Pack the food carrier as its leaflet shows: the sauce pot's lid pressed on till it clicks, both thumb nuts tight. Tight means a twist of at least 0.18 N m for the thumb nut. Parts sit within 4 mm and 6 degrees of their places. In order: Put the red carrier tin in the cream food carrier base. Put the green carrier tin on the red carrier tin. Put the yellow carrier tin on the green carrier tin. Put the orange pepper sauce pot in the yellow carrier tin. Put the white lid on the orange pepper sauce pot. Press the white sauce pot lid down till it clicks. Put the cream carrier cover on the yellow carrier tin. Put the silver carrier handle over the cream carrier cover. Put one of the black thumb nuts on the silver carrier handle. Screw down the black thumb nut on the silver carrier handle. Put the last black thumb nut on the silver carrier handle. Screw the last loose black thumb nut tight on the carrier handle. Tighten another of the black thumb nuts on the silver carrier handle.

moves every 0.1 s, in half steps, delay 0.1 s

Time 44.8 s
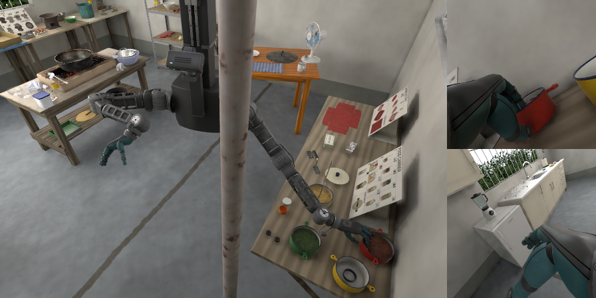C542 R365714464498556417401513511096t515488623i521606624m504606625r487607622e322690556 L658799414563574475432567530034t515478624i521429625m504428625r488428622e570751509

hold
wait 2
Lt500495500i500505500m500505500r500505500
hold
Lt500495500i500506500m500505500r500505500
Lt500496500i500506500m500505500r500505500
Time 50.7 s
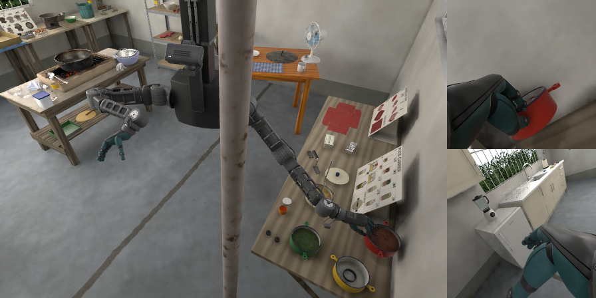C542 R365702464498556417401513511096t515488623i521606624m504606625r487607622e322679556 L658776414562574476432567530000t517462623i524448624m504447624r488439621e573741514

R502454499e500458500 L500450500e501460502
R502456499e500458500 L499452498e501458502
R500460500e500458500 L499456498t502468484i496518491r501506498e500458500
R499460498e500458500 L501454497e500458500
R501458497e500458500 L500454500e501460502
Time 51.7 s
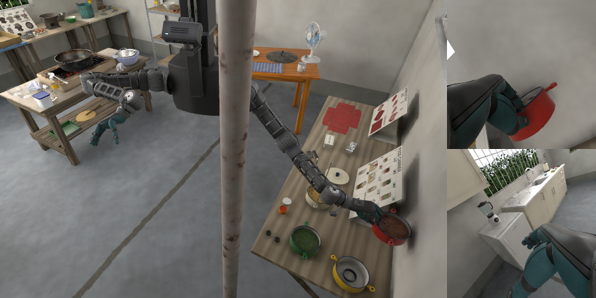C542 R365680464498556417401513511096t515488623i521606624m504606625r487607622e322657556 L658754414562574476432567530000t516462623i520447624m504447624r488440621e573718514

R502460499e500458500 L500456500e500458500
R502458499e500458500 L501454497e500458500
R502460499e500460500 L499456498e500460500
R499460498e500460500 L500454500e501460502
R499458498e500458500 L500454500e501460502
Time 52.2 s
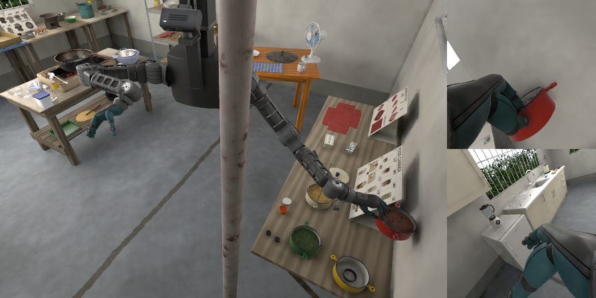C542 R365668464498556417401513511096t515488623i521606624m504606625r487607622e322646556 L658742414562574476432567530000t516462623i520447624m505447625r488440621e573707514

R502458499e500458500 L502454499e501460502
R502460499e500460500 L502456499e500460500
R502460499e500460500 L502454499e500460500
R500460500e500458500 L500456500e499460503
R500460500e500458500 L500456500e501460502
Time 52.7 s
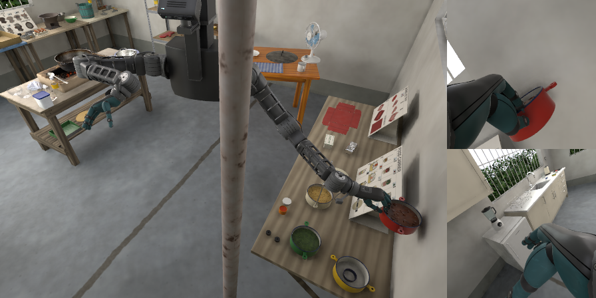C542 R365657464498556417401513511096t515488623i521606624m504606625r487607622e322635556 L658730414562574476432567530000t516462623i520447624m505447625r488440621e573696514

R500460500e500460500 L500458500e500460500
R502460499e500460500 L500456500t502468484i499518492m500503499e500460500
R502464499e500460500 L499460498e497458499
R502474499e500464500 L500468500e497462499
R500484500e500476500 L500478500e499474498
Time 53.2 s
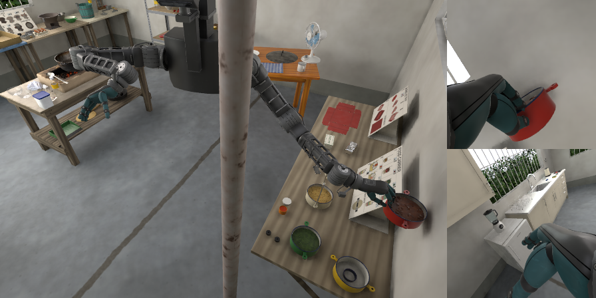C542 R365648464498556417401513511096t515488623i521606624m504606625r487607622e322624556 L658722414562574476432567530000t516462623i522447625m505447625r488440621e572685513

R500492500
hold
hold
hold
hold
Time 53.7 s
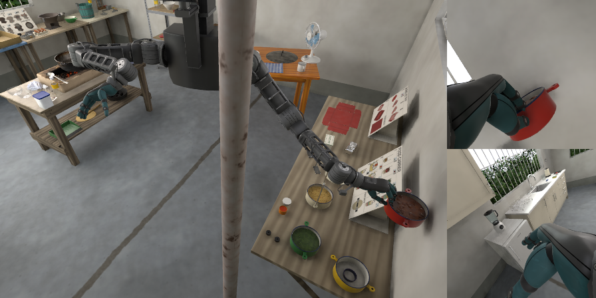C542 R365647464498556417401513511096t515488623i521606624m504606625r487607622e322623556 L658720414562574476432567530000t516462623i522447625m505447625r488440621e572684513

L487494519
L471494541
L456500565i497519490r501507497
L450498578499498498500
L446496585
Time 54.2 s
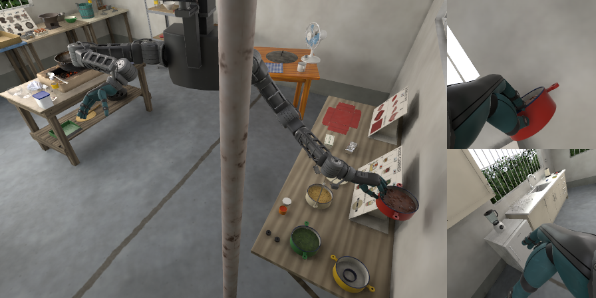C542 R365646464498556417401513511096t515488623i521606624m504606625r487607622e322623556 L650720426562575476431566529000t516462623i521448624m505447625r488440621e571691530

L446498587i499517491
L445502588497498499500
L446506585e472516593
L446510585e470508590
L446514587499498498500e464506588
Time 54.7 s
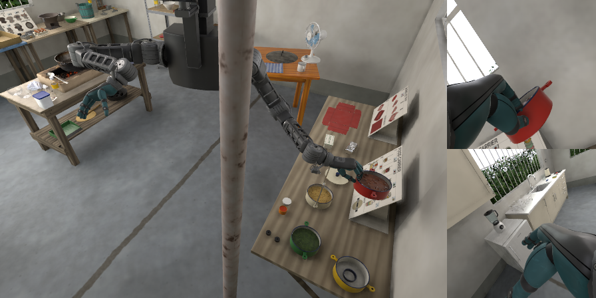C542 R365646464498556417401513511096t515488623i521606624m504606625r487607622e322623556 L635721450562575476430566528000t515461623i517446624m505447625r489442620e564696556

L446518587e458504585
L446524585499498498500e455500582
L447526583e452494579
L447530583499498498500t502470484i502520491r500504498e467480578
L447530583e500458578
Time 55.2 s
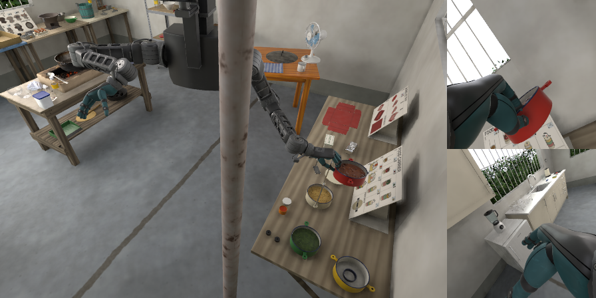C542 R365646464498556417401513511096t515488623i521606624m504606625r487607622e322623556 L619729475562575477429566526000t515461623i520446625m505447625r488441620e553695578

R502500499 L451532581499498498500e511450572
L457538573497498499500e514454556
L463546561i498518492m500505498e506468538
L480546536499498498500e498490513
L494542513
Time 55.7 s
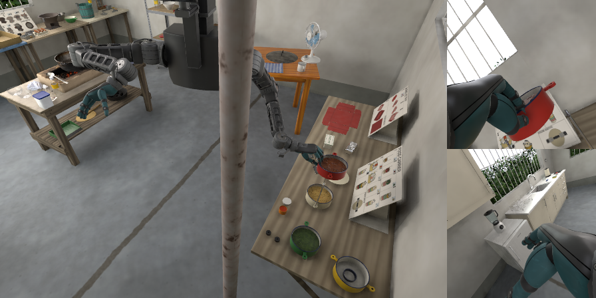C542 R365646464498556417401513511096t515488623i521606624m504606625r487607622e322623556 L610740490562575478429566524000t515460622i519445625m505447625r488442620e555685591

L500526500t502472486i500521490
L500510500
L500502500
hold
hold
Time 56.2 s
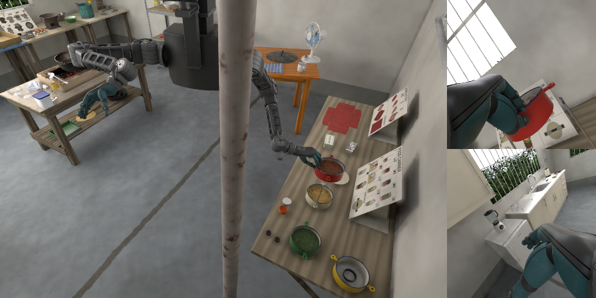C542 R365646464498556417401513511096t515488623i521606624m504606625r487607622e322623556 L610743490562575478429566524000t516460623i521446625m505447625r488441620e555687590

hold
hold
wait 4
L500502506504508501500
L501508510507516502500
L503516510507516502500
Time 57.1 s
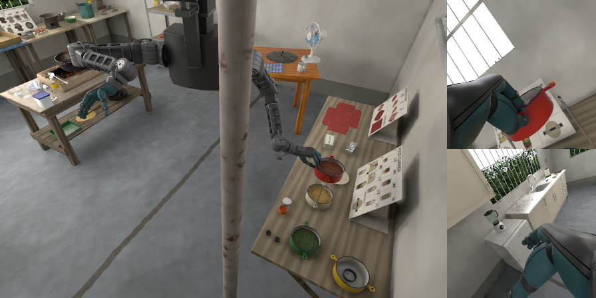C542 R365646464498556417401513511096t515488623i521606624m504606625r487607622e322623556 L610744491559577476429564530000t516460623i521446625m505447625r488441620e556684592

L504518505504510501500
L501512502502506499500
hold
L500498500501502497500
hold
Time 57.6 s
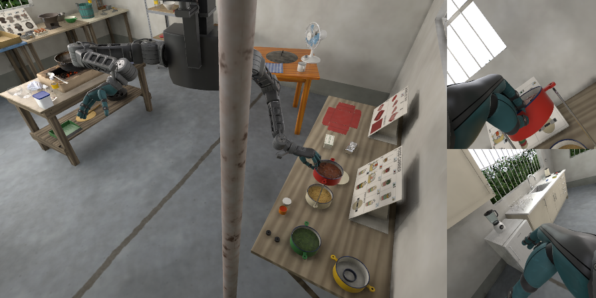C542 R365646464498556417401513511096t515488623i521606624m504606625r487607622e322623556 L610747492557578476430562536000t516460623i521446625m505447625r488441620e558682593

L500496500499500498500
hold
hold
L501498497499498498500
L501498497499496498500
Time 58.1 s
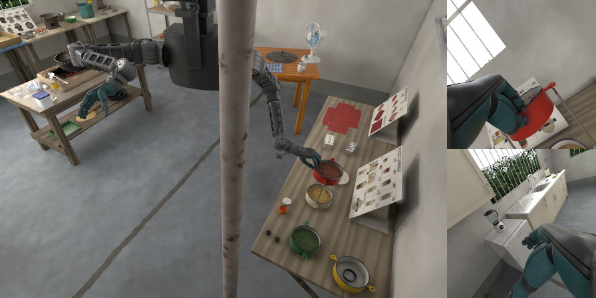C542 R365646464498556417401513511096t515488623i521606624m504606625r487607622e322623556 L610747492557579476430562536000t516460623i521446625m505447625r488441620e558683592

hold
hold
hold
hold
L500498500
L500502500
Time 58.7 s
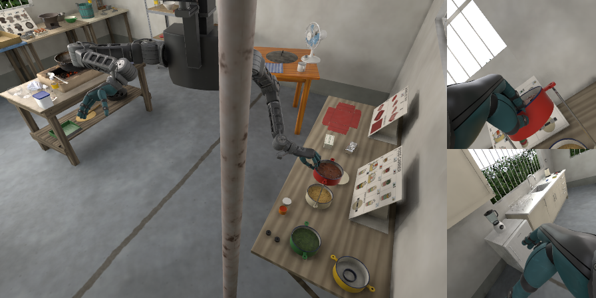C542 R365646464498556417401513511096t515488623i521606624m504606625r487607622e322623556 L610747492557579477429562535000t516460623i521446625m505447625r488441620e557683592

L500506500
L500506500
L500504500
L500506500
L500506500
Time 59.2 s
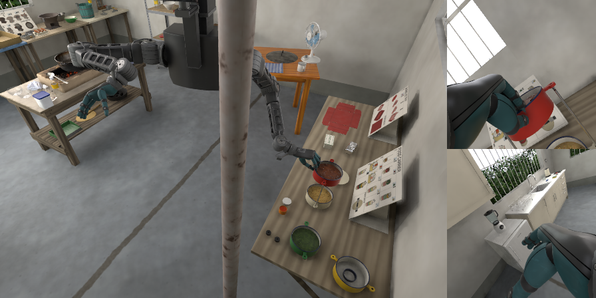C542 R365646464498556417401513511096t515488623i521606624m504606625r487607622e322623556 L610750492557579477429562535000t516460623i521446625m505447625r488441620e557684591

hold
hold
hold
L502522499
L502550499e499518479
L500568500t501473487m500505497e499524471
